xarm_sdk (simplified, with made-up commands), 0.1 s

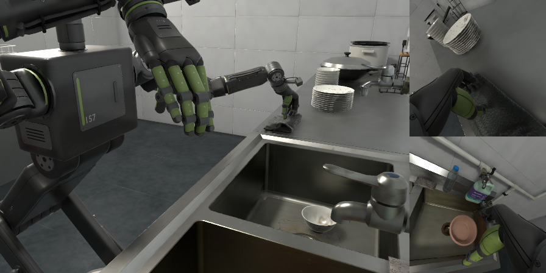R 460 -207 1109, 0 0 -100, 91 -42 0, 96, tips 15 -12 123, 21 106 124, 4 106 125, -13 107 122, -28 104 102. L 412 755 838, 0 2 -100, -35 -94 -2, 39, tips 15 -20 125, 21 -74 125, 4 -74 125, -13 -75 122, -28 -76 110. Camera 702 -600 1248, -43 83 -35, 89 45 -1
right.set_servo_cartesian([460.4, -206.6, 1108.8, 179.9, -0.1, 64.9])
right.set_gripper_position(850)
right.move_thumb(14.9, -12.0, 123.1)
right.move_index(21.1, 105.6, 124.2)
right.move_middle(4.0, 106.3, 125.3)
right.move_ring(-12.5, 106.7, 121.6)
right.move_little(-28.1, 104.4, 102.2)
left.set_servo_cartesian([412.3, 755.4, 838.2, -178.7, 0.2, -20.3])
left.set_gripper_position(345)
left.move_thumb(14.9, -19.6, 124.8)
left.move_index(20.7, -73.6, 125.0)
left.move_middle(3.8, -73.5, 125.0)
left.move_ring(-12.8, -74.5, 121.7)
left.move_little(-27.7, -76.2, 109.6)

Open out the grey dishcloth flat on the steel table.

right.set_servo_cartesian([459.8, -207.7, 1108.8, 179.9, -0.2, 64.9])
left.set_servo_cartesian([412.1, 754.5, 847.0, -178.5, 0.2, -20.4])
left.move_thumb(15.0, -19.7, 125.0)
left.move_index(20.7, -74.0, 124.9)
left.move_middle(3.8, -74.0, 124.9)
left.move_ring(-12.8, -74.6, 121.7)
left.move_little(-27.6, -76.0, 109.5)
